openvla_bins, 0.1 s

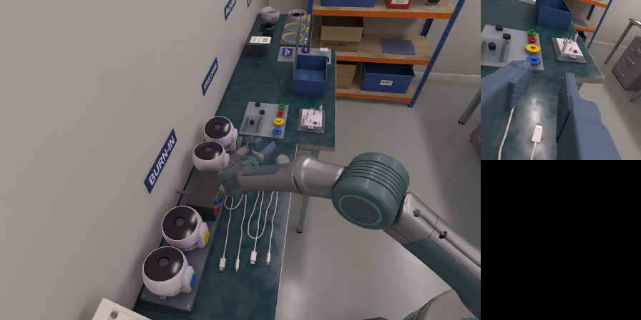R 103 -47 989, 48 -41 77, 87 33 -36, 34. Base. Camera 866, -6 -66 -75

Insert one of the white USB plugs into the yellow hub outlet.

128 133 133 128 128 128 95 128 128 128
